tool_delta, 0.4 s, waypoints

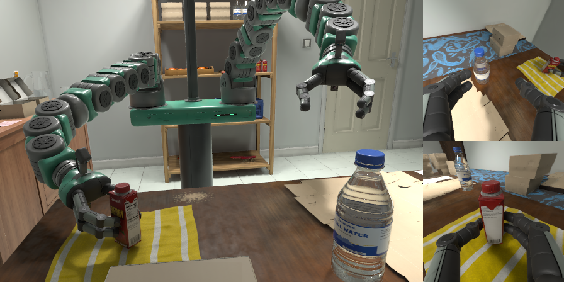R -160 261 457, 78 29 -56, -58 0 -81, 28, tips 0 -22 145, 12 22 147, -12 23 146. L 218 87 534, -33 50 -80, -93 0 38, 76, tips 0 47 145, 12 -46 147, -12 -46 147. Camera 316, -1 27 96, 100 3 0

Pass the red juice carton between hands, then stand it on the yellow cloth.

R494500502500500500485t500511497i500492498m500493498 L500500500500500500501t500500500i500500500m500500500
